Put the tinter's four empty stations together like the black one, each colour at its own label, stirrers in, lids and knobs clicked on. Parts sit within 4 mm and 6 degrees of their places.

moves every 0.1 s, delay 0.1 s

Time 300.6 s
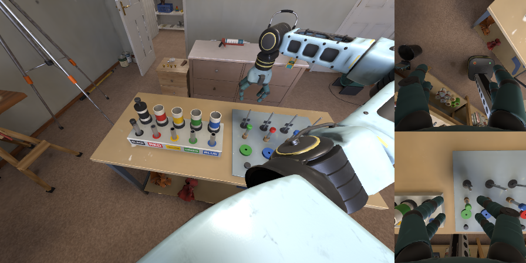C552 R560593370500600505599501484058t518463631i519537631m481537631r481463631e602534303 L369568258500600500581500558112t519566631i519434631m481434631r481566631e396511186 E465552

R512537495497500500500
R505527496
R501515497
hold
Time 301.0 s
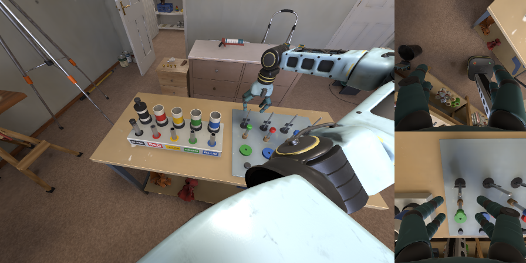C552 R566607368500600500599500484058t518463631i519537631m481537631r481463631e602535303 L369568258500600500581500558112t519566631i519434631m481434631r481566631e396511186 E465552

hold
hold
R500508499t500505500i500495500m500495501r500505500
R500516499
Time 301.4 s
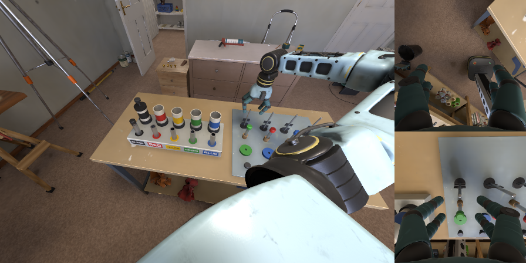C552 R566609368500600500599500484058t518463631i519537631m481536631r481463631e602535303 L369568258500600500581500558112t519566631i519434631m481434631r481566631e396511186 E465552

R500519499t500505500i500495500m500495500r500505500
R500516499t500505500i500495500m500495500r500505500
R500510499t500505500i500495500m500494500r500505500
Rt500506500i500495500m500495500r500505500
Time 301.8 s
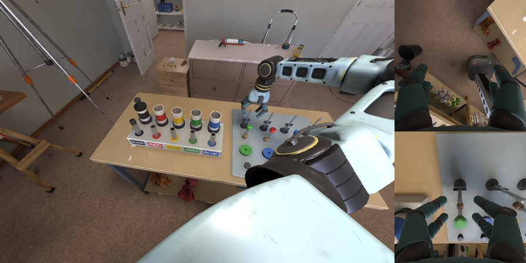C552 R566615368500600500599500484045t518470632i519531631m481530631r481469631e601537304 L369568258500600500581500558112t519566631i519434631m481434631r481566631e396511186 E465552

Rt500506500i500495500m500494500r500505500
Rt500506500i500495500m500494500r500505500
Rt500506500i500494500m500494500r500506500
Rt500506500i500494500m500494500r500506500
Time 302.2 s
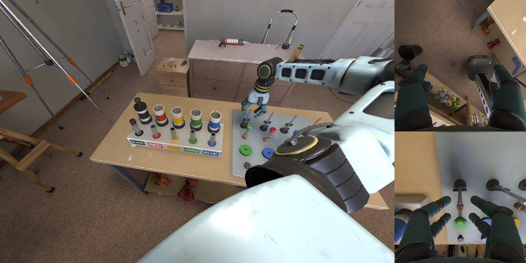C552 R566616368500600500599500484032t518477632i519525631m481523631r481475631e601537304 L369568258500600500581500558112t519566631i519434631m481434631r481566631e396511186 E465552

Rt500506500i500494500m500494500r500506500
Rt500506500i500494500m500494500r500506500
Rt500506500i500494500m500494500r500506500
Rt500506500i500494500m500494500r500506500
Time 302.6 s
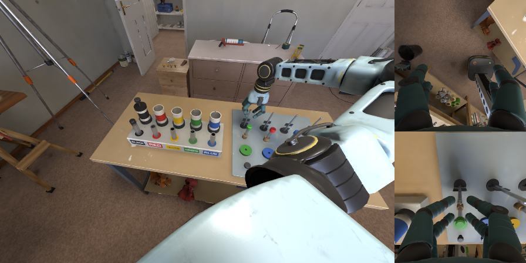C552 R566616368500600500599500484019t518484632i519519631m481517631r481481631e601537304 L369568258500600500581500558112t519566631i519434631m481434631r481566631e396511186 E465552

Rt500506500i500494500m500494500r500506500
Rt500506500i500494500m500494500r500506500
R500499499t500506500i500494500m500494500r500506500
Rt500501500i500499500m500494500r500506500
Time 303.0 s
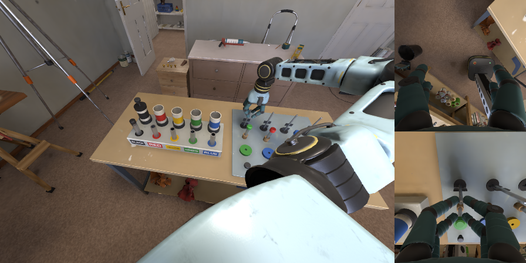C552 R566616368500600500599500484005t518491632i519513632m481510631r481489631e601537304 L369568258500600500581500558112t519566631i519434631m481434631r481566631e396511186 E465552

Rt500500499r500506500
Rt500506497i500492497m500495498r500505498
Rt500513495i500482493m500487493r500513493
Rt500518492i500474487m500478487r500521487
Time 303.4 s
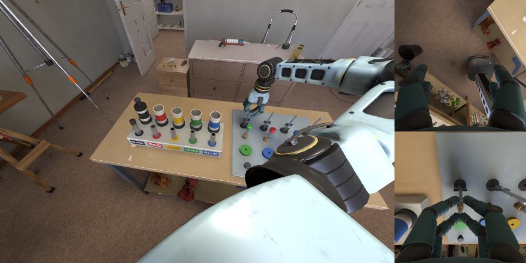C552 R566616368500600500599500484005t518491632i519512632m481506632r481493632e601537304 L369568258500600500581500558112t519566631i519434631m481434631r481566631e396511186 E465552

Rt500519490i500472484m500477485r500523485
Rt500516492i500475487m500480488r500519489
Rt500510495i500483492m500488493r500511494
R500497499t500508496i500485493m500490495r500509495
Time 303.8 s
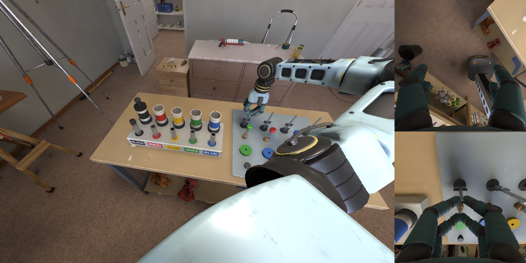C552 R566616368500600500599500484001t518494631i519512632m481505630r481494630e601537304 L369568258500600500581500558112t519566631i519434631m481434631r481566631e396511186 E465552

R499488499
R495478501m500490495
R483469505
R468465510
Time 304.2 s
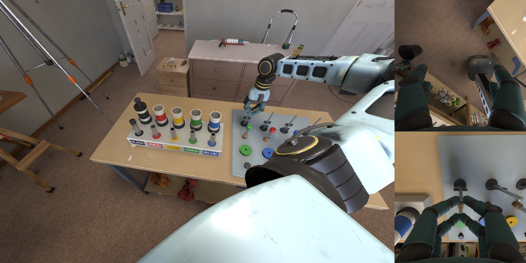C552 R565611369500600500599500484002t518493631i519512632m481505630r481493630e601536304 L369568257500600500581500558112t519566631i519434631m481434631r481566631e396511186 E465552

R455464514t500510496i500484493m500489494r500511495
R447466516t500512495i500481491m500486493r500513493
R443468515t500514494i500479490m500484491r500516492e464572543
R442470514t500515493i500477488m500482490r500518490e449566545
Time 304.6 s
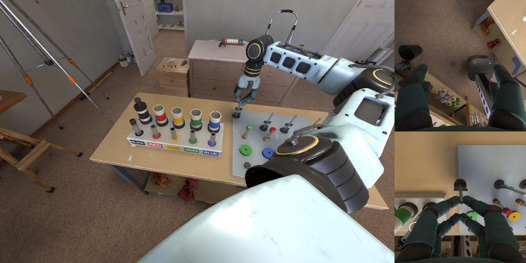C552 R550599374500600500599500484002t518493631i519512632m481505630r481494630e598547312 L369568258500600500581500558112t519566631i519434631m481434631r481566631e396511186 E465552

R439470511t500516492i500474486m500480488r500520489e443541542
R436470509t500518491i500472484m500478486r500522487e442516538
R435470506e446494533
R435471505e448483528
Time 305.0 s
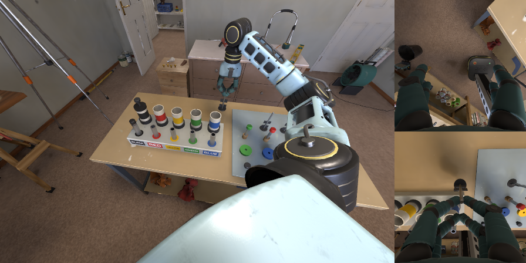C552 R529590378500600500599500484001t518494631i519511632m481504630r481494630e581564326 L369568257500600500581500558112t519566631i519434631m481434631r481566631e396510185 E465552

R436472502t500517491e450476523
R437474501e449475519
R437475498e450475514
R437476496e446476510 Le500500501
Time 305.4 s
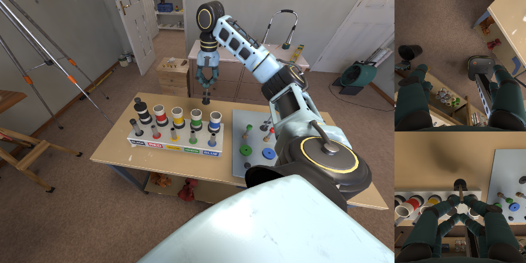C552 R510582379501600499599499484001t518494631i519511632m481504630r481494630e563558334 L370568257500600500581500558112t519566631i519434631m481434631r481566631e397511185 E465552

R436477493e444477506
R435479490e445474501
R435481487e446470496
R436482484e446472491
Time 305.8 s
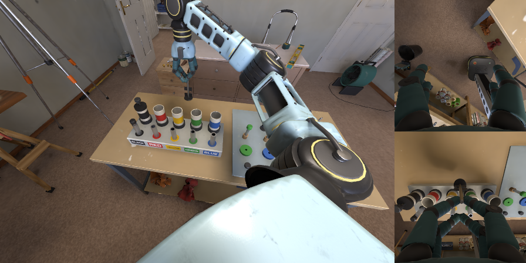C552 R485573377501600499599499484001t518494631i519511632m481504630r481494630e545549337 L370568257500600500581500558112t519566631i519434631m481434631r481566631e397510185 E465552

R437486481
R439492478
R445503476
R454513477
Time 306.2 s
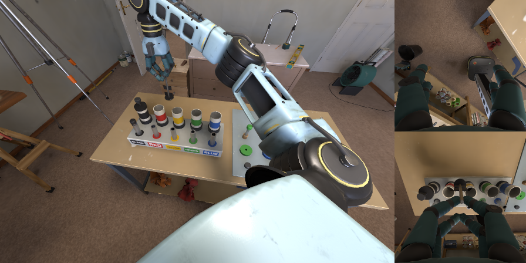C552 R463569371501600500599499484001t518494631i519511632m481504630r481494630e526541333 L370568257500600500581500558112t519566631i519434631m481434631r481566631e397510185 E465552

R471519483
R486519490
R497514496t500515492i500474485m500480488r500520488
Rt500510496i500481491m500487494r500513494
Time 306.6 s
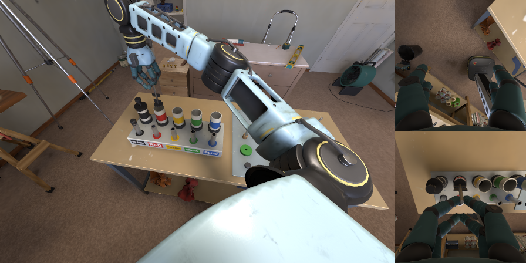C552 R453575366501600500599499484001t518494631i519511632m481504630r481494630e517542330 L370568257500600500581500558112t519566631i519434631m481434631r481566631e397510185 E465552

Rt500508497i500485493m500491496r500509496
hold
Rt500509496m500490495
hold
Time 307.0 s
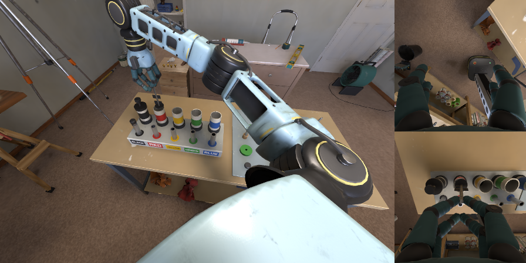C552 R452576365500600500599500484002t518493632i519511632m481505630r481494630e517544331 L370568257500600500581500558112t519566631i519434631m481434631r481566631e397510185 E465552

hold
hold
R503500499
R504500499
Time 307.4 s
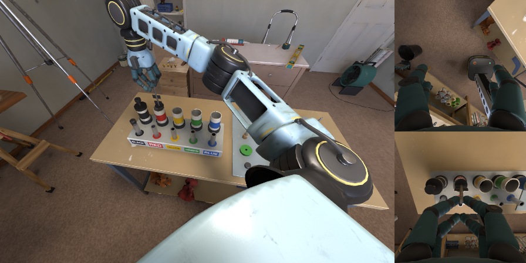C552 R452576365500600500599500484002t518493632i519512632m481505630r481494630e517544331 L370568257500600500581500558112t519566631i519434631m481434631r481566631e397510185 E465552

hold
hold
hold
hold
R500500499
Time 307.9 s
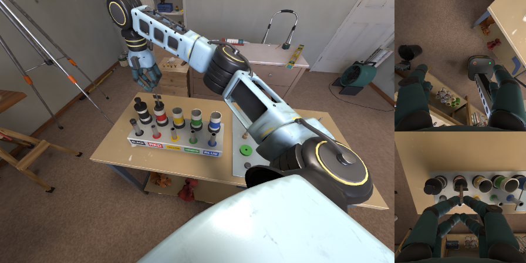C552 R453576365500600500599500484002t518493632i519512632m481505630r481494630e518544331 L370568257500600500581500558112t519566631i519434631m481434631r481566631e397510185 E465552

R499501497
R498501496
R498502495
R499504496
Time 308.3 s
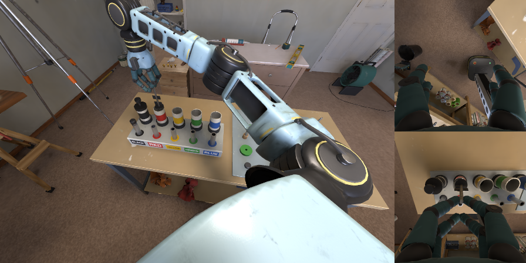C552 R452577365500600500599500484002t518493632i519512632m481505630r481494630e517544331 L370568257500600500581500558112t519566631i519434631m481434631r481566631e397510185 E465552

R500506498
R501507499
R502506500
hold
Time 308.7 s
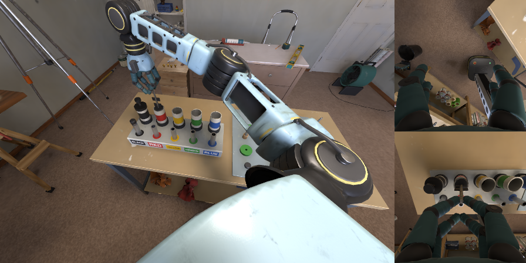C552 R452579364500600500599500484002t518493632i519512632m481505630r481494630e517545331 L370568257500600500581500558112t519566631i519434631m481434631r481566631e397510185 E465552

hold
R502500499
hold
hold
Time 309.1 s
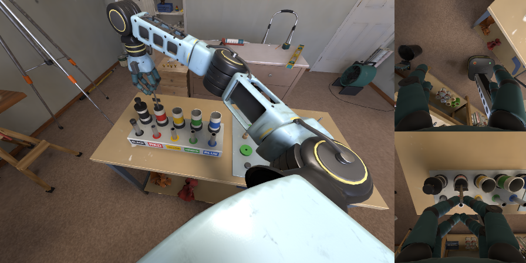C552 R452579364500600500599500484002t518493632i519512632m481505630r481494630e518546331 L370568257500600500581500558112t519566631i519434631m481434631r481566631e397510185 E465552

R502511499
R502524499e504509503
R502536499500500501500
R502540499
R502540499
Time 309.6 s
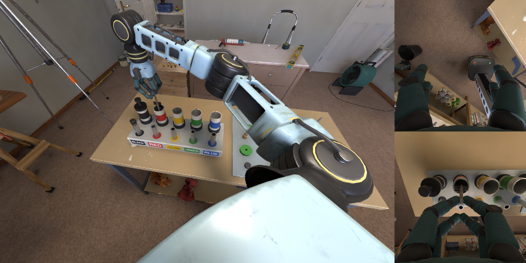C552 R452584364500600500599500484002t518493632i519512632m481505630r481494630e519549332 L370568257500600500581500558112t519566631i519434631m481434631r481566631e397510185 E465552

R502536499
R502528499t500510495i500484492m500489494r500511494
R502519499t500509496i500485494m500490495r500510496
R502511499i500485493
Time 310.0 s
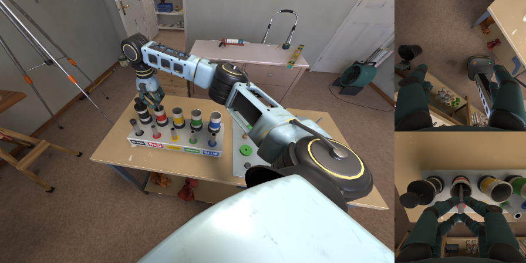C552 R452599364500600500599500484002t518493632i519512632m481505630r481494630e522555333 L370568257500600500581500558112t519566631i519434631m481434631r481566631e397511185 E465552

hold
hold
hold
hold
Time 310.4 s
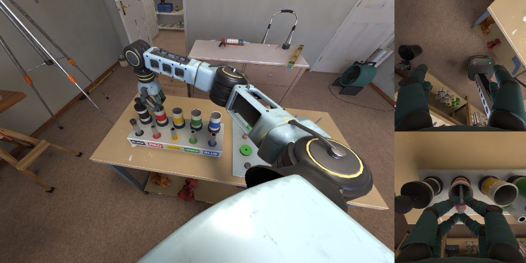C552 R452602364499600500599501484002t518493632i519512632m481505630r481493631e522557333 L370568257500600500581500558112t519566631i519434631m481434631r481566631e397511185 E465552

hold
Rt500507497i500488495m500493496r500507496
R501498499t500502499i500496499m500497499r500503499
Rt500499500i500501500m500501500r500499500
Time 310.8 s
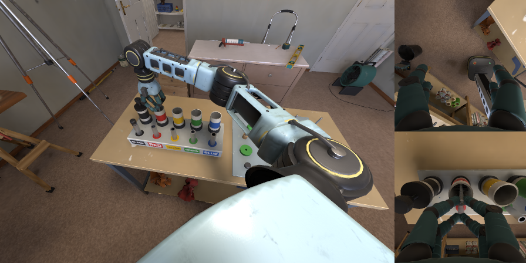C552 R452602364499600500599501484002t518493632i519512632m481505630r481493631e522557333 L370568257500600500581500558112t519566631i519434631m481434631r481566631e397511185 E465552

R501497499t500497500i500503500m500503500r500497500
Rt500495500i500505500m500505500r500495500
R502495499t500484499i500514499m500514500r500486500
R502485500t500487499i500509499m500513500r500488500
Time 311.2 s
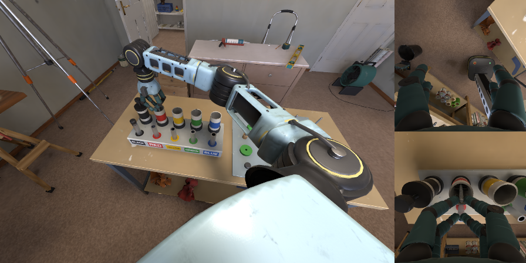C552 R452601364499600500599501484009t518490632i519515632m481508631r481490631e522556333 L370568257500600500581500558112t519566631i519434631m481434631r481566631e397511185 E465552

R505473502t500492499i500504499m500510500r500491500
R516467510
R530467518
R545475526t500501500i500499500e529489508
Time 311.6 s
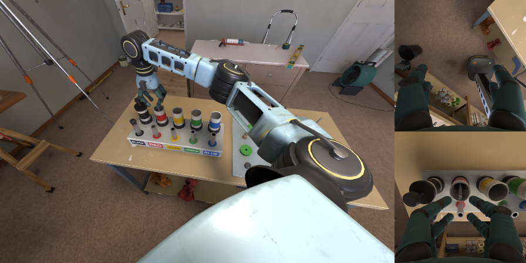C552 R453594365499600500599501484030t518477631i519523631m481521631r481479631e523554333 L370568257500600500581500558112t519566631i519434631m481434631r481566631e397511185 E465552

R556483529m500501500e538494509
R563491528e546497508
R566496525
R567499521
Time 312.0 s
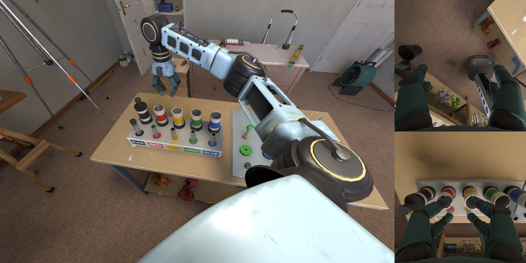C552 R470587374499600500599501484028t518478631i519522631m481522631r481478631e535551336 L370568257500600500581500558112t519566631i519434631m481434631r481566631e397511185 E465552

R567501518
R568503514
R568504511
R569505507
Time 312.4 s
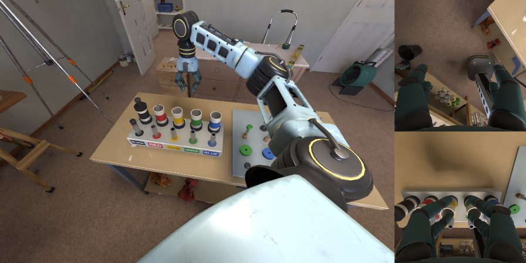C552 R493588382499600500599501484028t518478631i519522631m481522631r481478631e553552337 L370568257500600500581500558112t519566631i519434631m481434631r481566631e397511185 E465552

R569506504
R569507501
R569508498
R569508496
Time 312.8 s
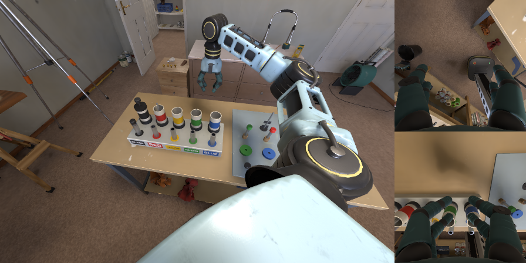C552 R516590384499600500599501484028t518478631i519522631m481522631r481478631e571554332 L370568257500600500581500558112t519566631i519434631m481434631r481566631e397511185 E465552

R568509493
R568510490
R567510487
R567510485
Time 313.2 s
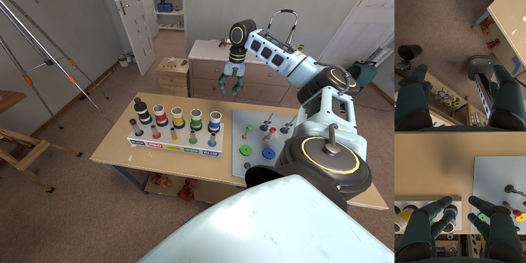C552 R540593382499600500599501484028t518478631i519522631m481522631r481478631e587554323 L369568257500600500581500558112t519566631i519434631m481434631r481566631e396511185 E465552

R566511483
R565512481
R564513478e529492460
R563514475
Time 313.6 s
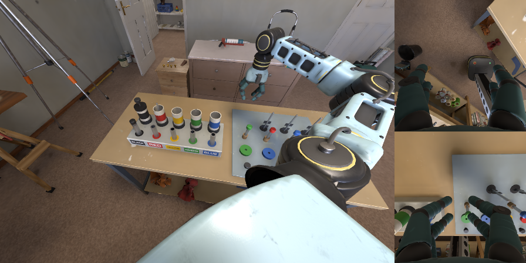C552 R562597377499600500599501484028t518478631i519522631m481522631r481478631e600550310 L369568257500600500581500558112t519566631i519434631m481434631r481566631e396511186 E465552

R561516474
R556518474
R548519475
R534518481
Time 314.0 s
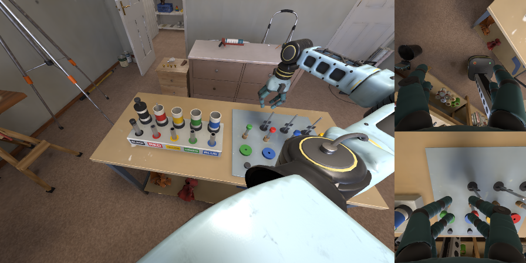C552 R583603369499600500599501484028t518478631i519522631m481522631r481478631e608547296 L369568258500600500581500558112t519566631i519434631m481434631r481566631e396510186 E465552

R522516487
R511510493
hold
hold
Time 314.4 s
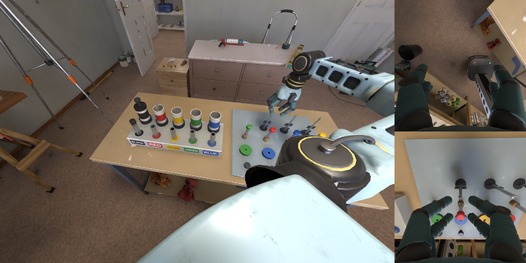C552 R593609364499600500599501484028t518478631i519522631m481522631r481478631e610546290 L369568258500600500581500558112t519566631i519434631m481434631r481566631e396510186 E465552

hold
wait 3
R498499498
hold
hold
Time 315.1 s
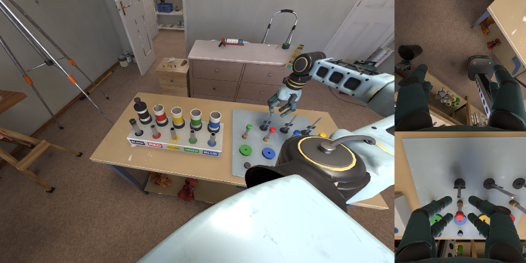C552 R593609364499600500599501484028t518478631i519522631m481522631r481478631e610546289 L369568258500600500581500558112t519566631i519434631m481434631r481566631e396510186 E465552

R499499499
hold
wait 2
R500508499t500505500i500495500m500495500r500505500
R500516499
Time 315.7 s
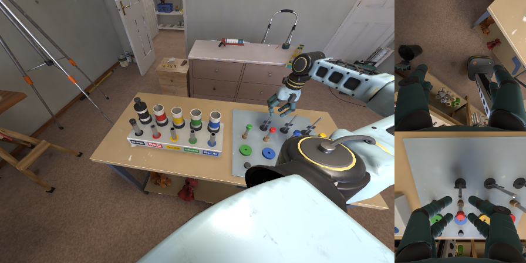C552 R593609364499600500599501484028t518478631i519522631m481522631r481478631e610546289 L369568258500600500581500558112t519566631i519434631m481434631r481566631e396510186 E465552

R500519499t500505500i500495500
R500516499t500505500i500495500m500495500r500505500
R500509499t500505500i500495500m500495500r500505500
R500504499t500505500i500495500
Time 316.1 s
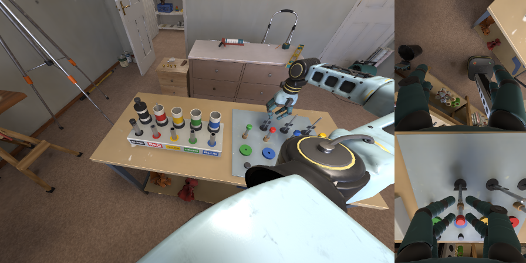C552 R593614364499600500599501484016t518484631i519517631m481517631r481483631e610546290 L369568258500600500581500558112t519566631i519434631m481434631r481566631e396510186 E465552

Rt500505500i500495500m500495500r500505500
Rt500505500i500495500m500495500r500505500
Rt500505500i500495500
Rt500499500i500500499m500495500r500505500
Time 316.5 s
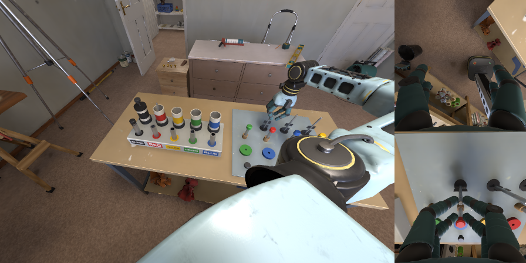C552 R593616364499600500599501484006t518490631i519512631m481512631r481488631e610546291 L369568258500600500581500558112t519566631i519434631m481434631r481566631e396510186 E465552

Ri500500499m500495500r500505500
Rm500495500r500505500
Rt500508497i500489496m500493496r500507496
R500497499t500515494i500480491m500484491r500516491e501504498
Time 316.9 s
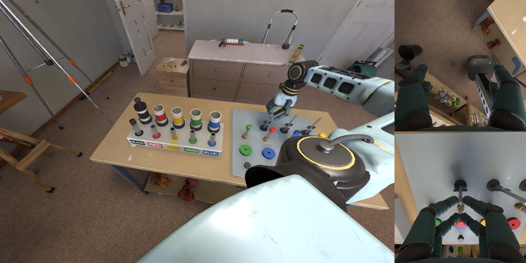C552 R593616364499600500599501484007t518489631i519512631m481507631r481493631e610546291 L369568258500600500581500558112t519566631i519434631m481434631r481566631e396510186 E465552

R499488499t500519491i500473486m500477485r500523485
R495476501t500517491r500522486
R481467507t500511495i500481491m500486492r500514492
R466463512t500507497i500487495m500492496r500508496
